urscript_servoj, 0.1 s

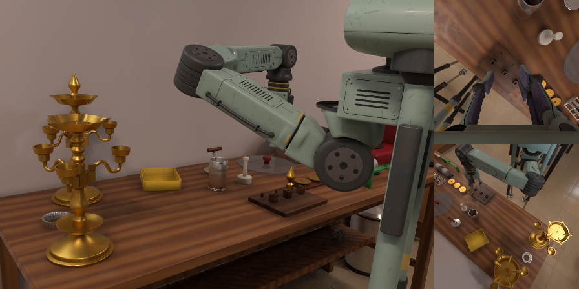R joints -14 113 76 113 64 94 -128, 509 -309 193, 0 1 -100, 44 -90 0, 48. Torso joints 598. Base. Camera 42 813 467, 49 -84 -24, -85 -52 6
servoj([-0.2436, 1.9662, 1.3275, 1.9639, 1.1137, 1.6353, -2.2417])
rq_move(152)
set_torso([0.598])
set_base([0.000, 0.000, 0.0000])

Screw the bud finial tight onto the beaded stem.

servoj([-0.0882, 1.9060, 1.3554, 1.9006, 1.1827, 1.6501, -2.2709])
set_torso([0.597])
set_base([0.000, 0.000, -0.0001])
